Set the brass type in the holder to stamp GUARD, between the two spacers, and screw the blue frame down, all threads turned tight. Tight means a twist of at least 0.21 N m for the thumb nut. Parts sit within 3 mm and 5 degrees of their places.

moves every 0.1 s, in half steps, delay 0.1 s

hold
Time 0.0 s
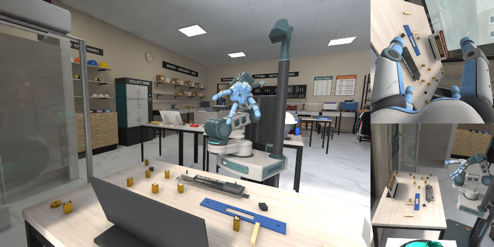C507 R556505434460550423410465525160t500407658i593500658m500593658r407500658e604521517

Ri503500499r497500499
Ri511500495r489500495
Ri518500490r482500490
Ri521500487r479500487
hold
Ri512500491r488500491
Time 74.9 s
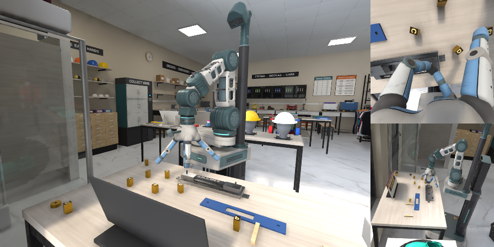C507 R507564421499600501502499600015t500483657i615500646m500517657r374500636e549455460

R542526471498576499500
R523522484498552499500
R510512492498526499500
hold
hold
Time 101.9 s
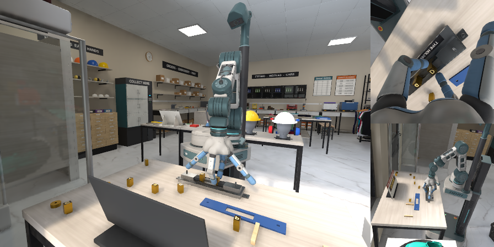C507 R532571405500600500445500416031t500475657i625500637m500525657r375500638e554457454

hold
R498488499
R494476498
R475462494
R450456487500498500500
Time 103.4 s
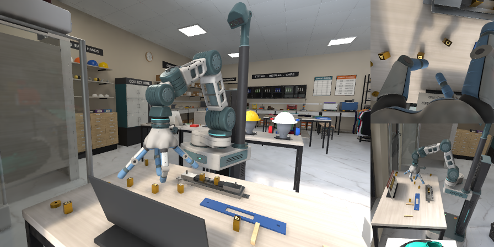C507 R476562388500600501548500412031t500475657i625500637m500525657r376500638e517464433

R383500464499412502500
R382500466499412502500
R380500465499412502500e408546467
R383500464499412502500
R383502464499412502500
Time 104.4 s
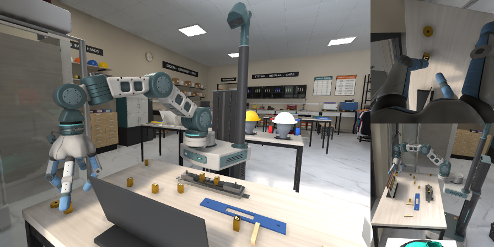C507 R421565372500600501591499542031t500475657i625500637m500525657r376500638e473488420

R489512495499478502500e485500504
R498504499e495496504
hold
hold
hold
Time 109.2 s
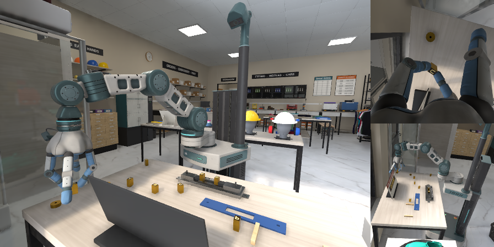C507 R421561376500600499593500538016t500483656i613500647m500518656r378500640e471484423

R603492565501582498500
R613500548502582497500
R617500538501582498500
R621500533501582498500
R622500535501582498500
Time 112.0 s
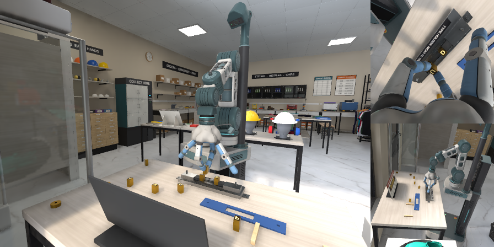C507 R523562412500600500438500422016t500483656i614500647m500518656r378500639e553455462

R502516501500502500500
R500520500e499504484
R499522502e500504483
R499522502e496504485
R497520500e494504488
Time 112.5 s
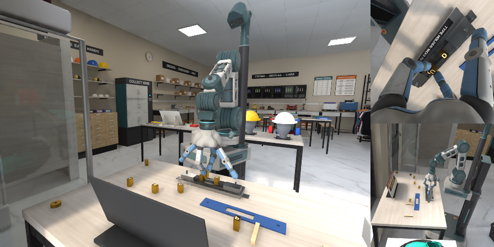C507 R523567412500600500437500422016t500483656i614500647m500518656r378500639e553456459

R497514500
R499510502
hold
R497502500
R497502500
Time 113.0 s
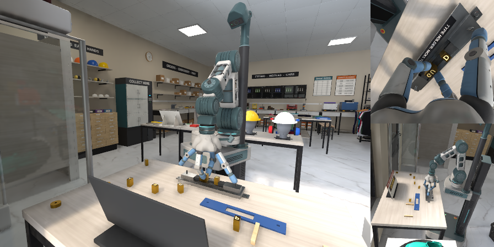C507 R523571412500600500437500422016t500483656i614500647m500518656r378500639e551456457

R497502498
R495502497
R495502497
hold
hold
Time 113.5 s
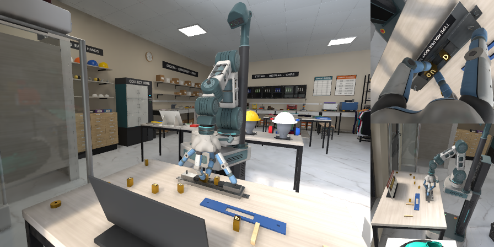C507 R522571412500600500437500422016t500483656i614500647m500518656r378500639e551456456

R500500500
R500502503
hold
hold
hold
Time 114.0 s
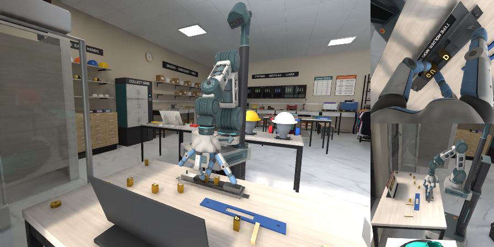C507 R522571412500600500437500422016t500483656i614500647m500518656r378500639e551456456

Rt500503499i501500499m500495498r498500499
Rt500501500i501500500m500501500r499500500
Rt500498500m500502500r501500500
Rt500496500m500504500
Rt500496500m500504500r500500499
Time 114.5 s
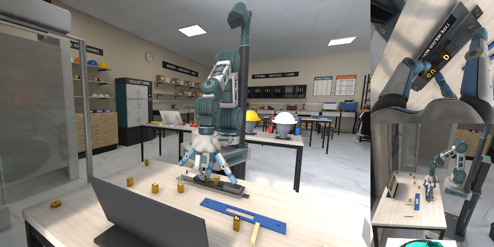C507 R522571412500600500437500422019t500482657i614500646m500520656r377500639e551456456

Rt500496500i501500499m500503500r499500500
Rt500496500i505500496m500502500
Ri506500495m500502501r499500500
Rt500498501i506500495m500502501
Ri505500495
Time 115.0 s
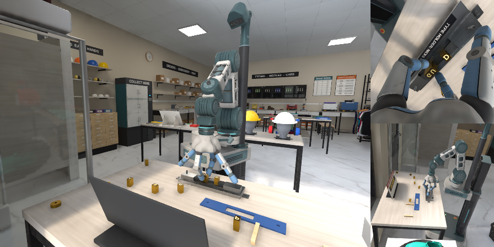C507 R522571412500600500437500422030t500475657i620500642m500524657r376500638e551456456

Ri504500496
hold
Rm500501500
R500498500i501500499
R499488502
R494474505500498500500
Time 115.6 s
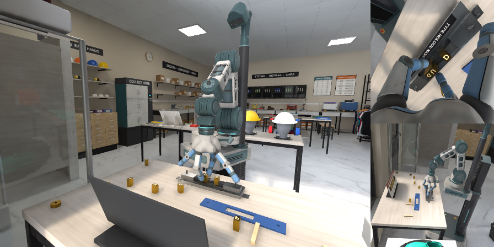C507 R522571412500600500437500422031t500475658i623500638m500525657r376500638e551456456

R477460518500492500500
R455456537500486500500
R428468557502474501500
R408486572502462501500
R399498581502458501500
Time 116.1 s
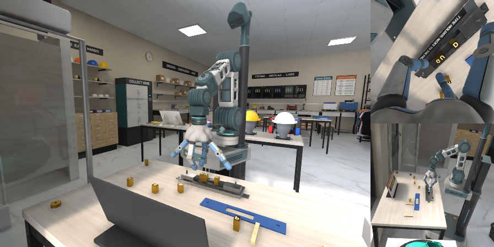C507 R513563419500600499446499416032t500475658i624500638m500525657r376500638e553455462

R398500582502456501500
R398500582502456501500
R396502581502456501500
R395502583502456501500e429506487
R395500583502456501500
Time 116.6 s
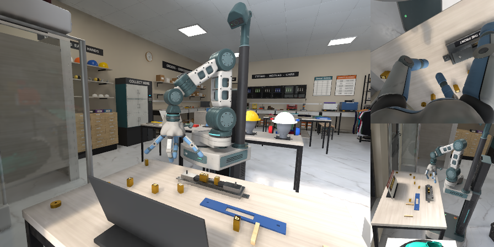C507 R487562440500600499483499401032t500475658i624500638m500525657r376500638e543455458

R400502584502454501500
R399506578503456502500
R413518568503456502500
R434526556500458503500
R455528537500468503500
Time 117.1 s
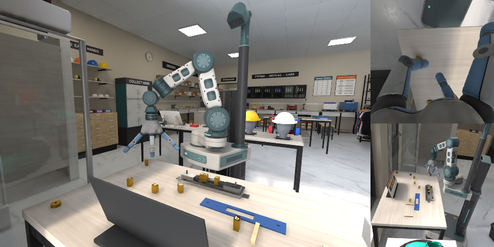C507 R461564460501600500523499403032t500475658i624500638m500525657r376500638e521458458

R475524519502478501500
R491514506
hold
hold
R500500500
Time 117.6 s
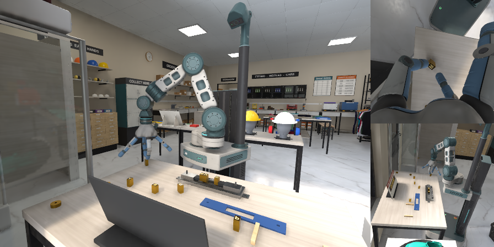C507 R455569465500600500540500408032t500475658i624500638m500525657r376500638e512460459

hold
R500504500
R497508500
R496516502
R495522504
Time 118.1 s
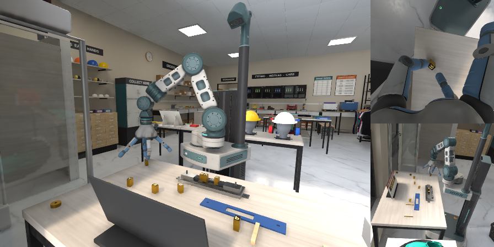C507 R455570466500600500540500408032t500475658i624500638m500525657r376500638e511460459

R496524502
R497520500
R500512500
hold
hold
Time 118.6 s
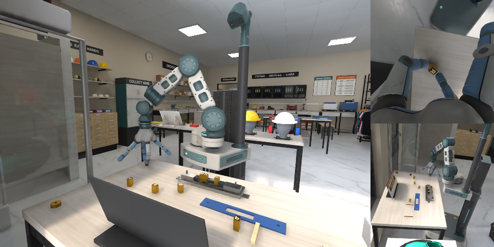C507 R454575466500600500540500408032t500475658i624500638m500525657r376500638e508461460

R500500500t500506500m500495500
hold
Rt500506500
Rt500505500m500495500
Rt500503500m500495500
Rt500503499i500500501m500497499
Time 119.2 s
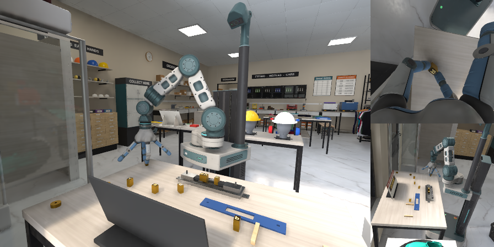C507 R454575466500600500540500408019t500482658i624500638m500520657r376500638e508461460

Rt500505497i497500503m500493496r502500502
Rt500508495i493500506m500490494r506500506
Rt500507496m500489494r507500506
Ri493500505r508500506
Ri493500505r507500505
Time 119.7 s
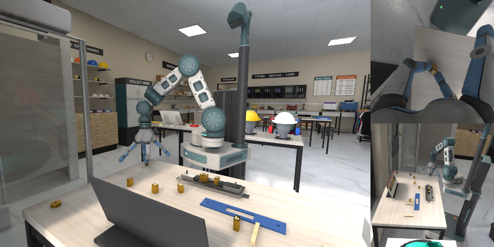C507 R454575466500600500540500408015t500484657i619500643m500519657r381500642e508461460

R500500500i493500505r507500505
Ri493500505r507500505
Ri493500505r507500505
Rt500506498i505500496r497500498
Ri505500496r497500498
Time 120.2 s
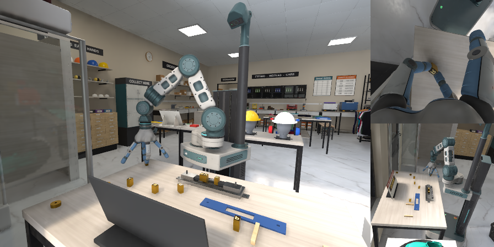C507 R454575466500600500540500408015t500484657i608500650m500519657r392500651e507462460

Rr498500498
Rt500506497i505500496r498500498
Ri505500496r497500498
Ri505500496r495500496
Ri505500496r495500496
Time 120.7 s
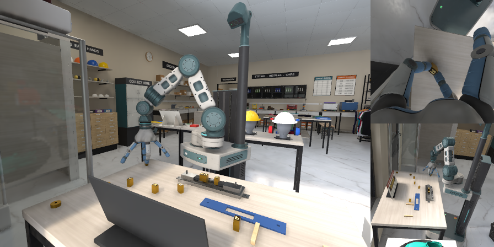C507 R454575466500600500540500408015t500484657i616500644m500518657r388500647e507462460

hold
hold
hold
R500488500i504500496r495500496
R503472500
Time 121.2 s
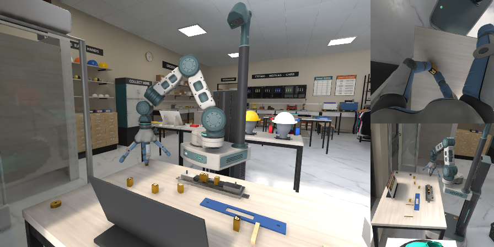C507 R454575466500600500540500408015t500484657i621500640m500518657r383500643e507462460

R509448494500504500500r495500496
R521432483500510500500i502500499r496500497
R550440460500520500500i502500499r497500497
R578460438500530500500i502500498
R594482425500534500500
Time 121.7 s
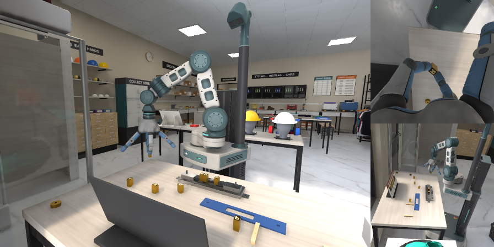C507 R464561458499600500526500404015t500484657i625500637m500518657r375500638e525457457

R600494424498534499500
R601500422498534499500
R601500422498534499500
R601500419498534499500
R600500421500534497500
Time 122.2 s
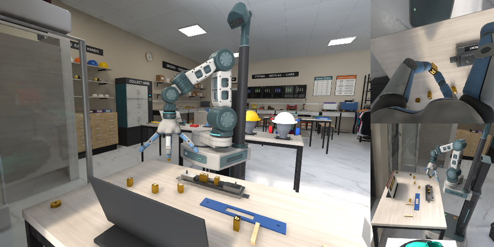C507 R490560438499600500495500400015t500484657i624500638m500518657r375500637e547455460

R600500421498534496500
R600500421497534498500
R600500421498536499500
R598500422498536499500
R588504430498534499500
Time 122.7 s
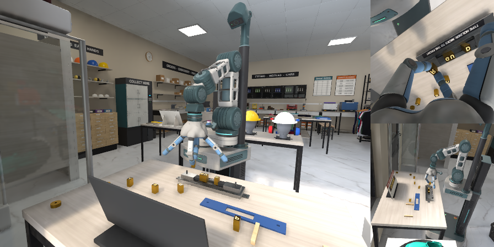C507 R514560420499600501467501406015t500484657i624500638m500518657r375500637e554455464

R573510441498532499500
R550512457497524498500
R528510474497516498500
R512506489498508499500
hold
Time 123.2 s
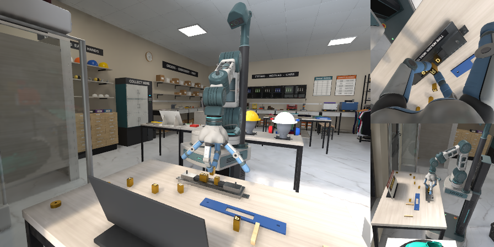C507 R528562408500600500447500415015t500484657i624500638m500518657r375500637e555455461

hold
hold
hold
hold
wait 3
R500504503
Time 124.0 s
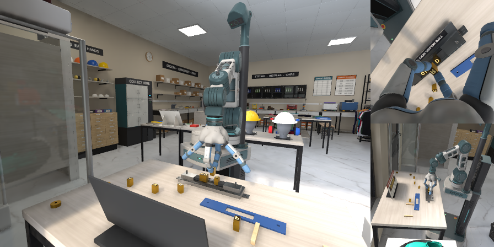C507 R528562408500600500447500415015t500484657i624500638m500518657r375500637e555455461

R500508503500502500500
R500512503
R499516502
R500520500
R500522500
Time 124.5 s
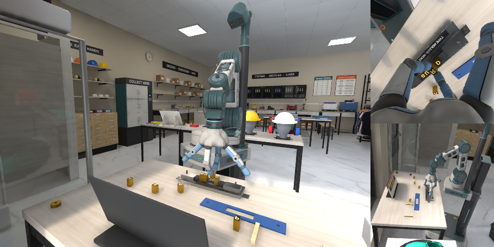C507 R528566409500600500446500416015t500484657i624500638m500518657r375500637e555456460

R500520500
R503518500e501506488
R503514500
R503510500
R500506497
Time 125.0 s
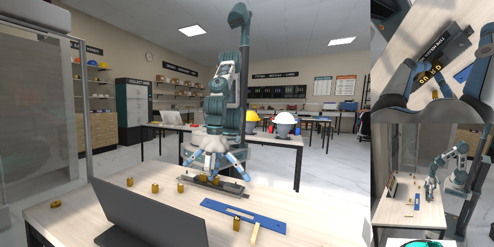C507 R529570409500600500446500416015t500484657i624500638m500518657r375500637e554457456

hold
R500502497
R498502496
R496502495
hold
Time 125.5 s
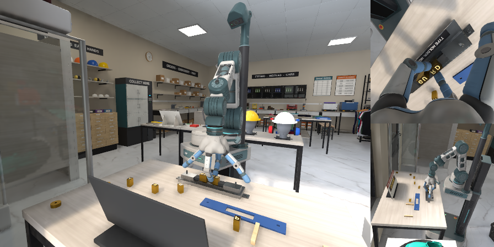C507 R529571408500600500446500416015t500484657i624500638m500518657r375500637e553457455

R498500496
hold
R500500500
R500500503
hold
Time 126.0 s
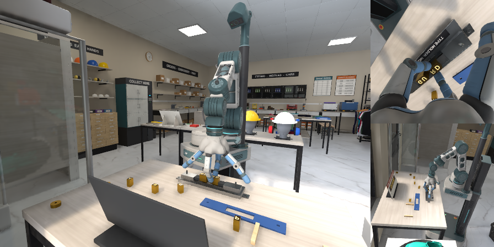C507 R529571408500600500446500416015t500484657i624500638m500518656r375500637e553457455

hold
R500500500t500505498i501500499m500492496r499500499
Rt500502499m500497499
Rt500499500i501500500m500501500r501500500
Rt500497500i501500500m500503500r501500500
Rt500495500i499500500m500505500
Rt500492500i499500501m500507500r501500501
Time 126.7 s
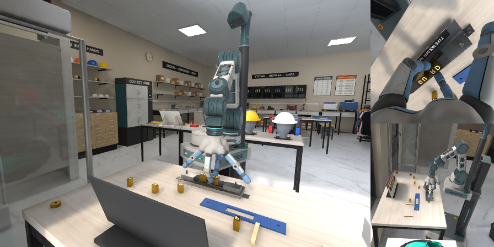C507 R529571408500600500446500416019t500482657i625500637m500520657r376500638e553457455

Rt500494500m500504500r499500500
hold
hold
Rr501500501
Rm500500501
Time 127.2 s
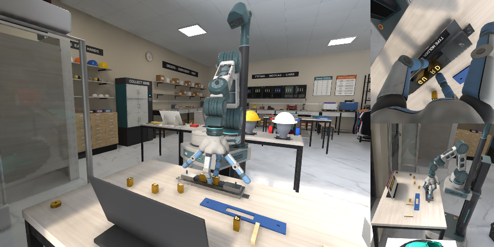C507 R529571408500600500446500416032t500475657i624500638m500525657r376500638e553457455

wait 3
R499490502
R494476501
R474460502500498500500
R450454502500496500500
R417468503500492500500
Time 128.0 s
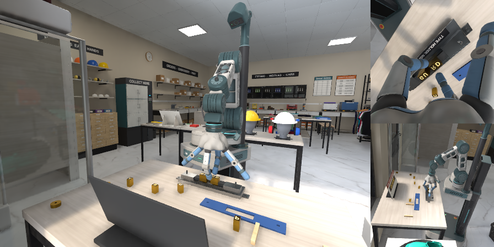C507 R527567408500600500446500416032t500475657i624500638m500525658r376500638e554456458

R393486503501488498500
R380496504501486498500
R379500505500486500500
R381500507499488502500
R380500504500488503500
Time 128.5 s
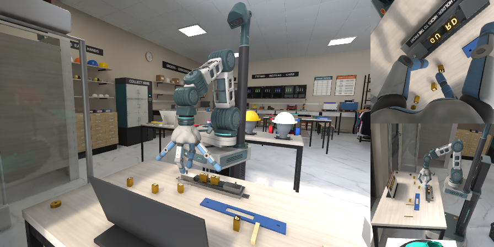C507 R500562409501600500455500410032t500475657i624500638m500525658r376500638e542457452

R380500504502486501500
R380500504500486500500
R381502507499488502500e418522474
R383504506499488502500e423528478
R402516504499486502500e426528480
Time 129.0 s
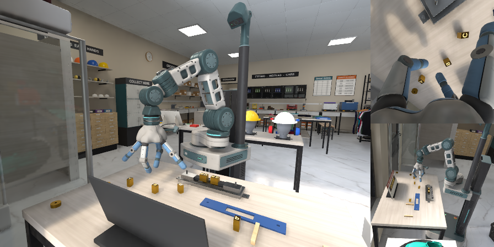C507 R466563410501600500468500405032t500475657i624500638m500525658r376500638e516462443

R420528502500488503500e432522482
R448530500500490503500e452518486
R473524500499494502500
R492512501
hold
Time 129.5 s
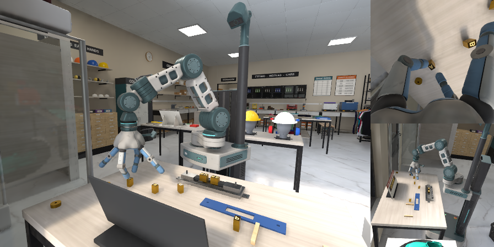C507 R450568410500600500476500403032t500475657i624500638m500525658r376500638e505466440

hold
hold
R499506502
R497512500
R496520502500502500500
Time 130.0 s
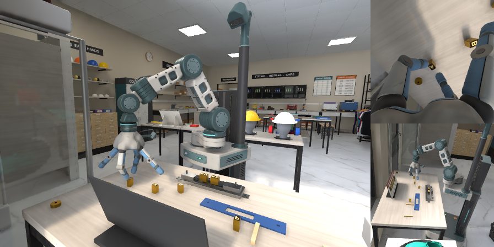C507 R450570411500600500476500403032t500475657i624500638m500525658r376500638e504467439

R498524503500504500500
R498522503500504500500
R499516502500504500500
R500508500
hold
